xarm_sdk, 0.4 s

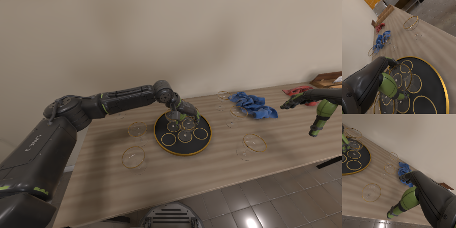R 361 -417 268, 0 0 -100, 100 1 0, 96, tips 15 -12 123, 21 106 124, 4 106 125, -13 107 122, -28 104 102. L 462 -76 117, 1 0 -100, -27 96 0, 77, tips 16 -2 124, 24 -95 126, 6 -94 126, -10 -43 56, -22 -42 51. Base. Head 0 45. Camera 103 -2 546, 71 0 -71, 0 -100 0
right.set_servo_cartesian([361.2, -417.4, 268.4, -180.0, -0.1, 90.4])
right.set_gripper_position(850)
right.move_thumb(14.9, -12.0, 123.1)
right.move_index(21.1, 105.6, 124.2)
right.move_middle(3.9, 106.3, 125.3)
right.move_ring(-12.5, 106.7, 121.6)
right.move_little(-28.2, 104.4, 102.2)
left.set_servo_cartesian([462.1, -75.7, 117.2, 179.9, 0.7, -164.6])
left.set_gripper_position(685)
left.move_thumb(16.0, -2.3, 124.4)
left.move_index(23.8, -95.3, 125.6)
left.move_middle(6.1, -94.0, 125.6)
left.move_ring(-9.8, -42.6, 56.1)
left.move_little(-22.0, -41.7, 51.3)
base.move(0.0, 0.0, 0.0)
head.move(0.3, 45.1)

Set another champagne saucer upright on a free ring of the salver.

right.set_servo_cartesian([361.1, -417.1, 268.6, -180.0, -0.1, 90.4])
left.set_servo_cartesian([462.5, -73.5, 105.7, 180.0, 0.7, -164.7])
left.set_gripper_position(557)
left.move_thumb(17.3, -17.3, 124.4)
left.move_index(23.1, -86.8, 126.7)
left.move_middle(6.5, -87.7, 125.4)
left.move_ring(-9.9, -42.1, 56.6)
left.move_little(-21.4, -40.8, 52.0)
